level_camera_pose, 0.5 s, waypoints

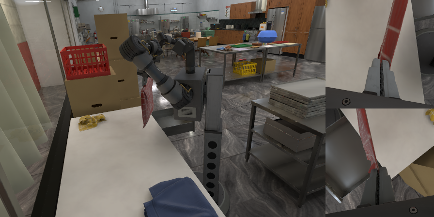R -119 398 1788, -26 94 -20, -96 -26 6, 2. L -148 396 1343, -24 94 24, 96 26 -6, 3. Base. Camera 1604, -2 40 92, 100 5 0
R470599697474594480404474506002 L463599586476594524596526494003 B500500500

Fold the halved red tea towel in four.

R470600698474595481404474506000 L463599585476595522596526494001 B500500559
